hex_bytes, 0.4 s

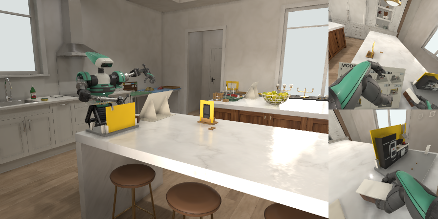R -308 458 2065, 68 72 -11, -16 0 -99, 39, tips 15 19 124, 23 73 125, 6 73 125, -10 40 62, -21 39 56. L -163 161 2353, -27 65 -71, -93 0 36, 64, tips 15 -7 124, 24 -86 125, 6 -86 125, -10 -40 66, -22 -40 59. Base. Camera 519, 0 19 98, 100 0 0

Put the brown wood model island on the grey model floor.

8498017B6800800800C0B8008008008018017F48018017F48017FF7E67FA7FE7ED80080080080080080055A800800800800800800800800800800800800800800800800800800
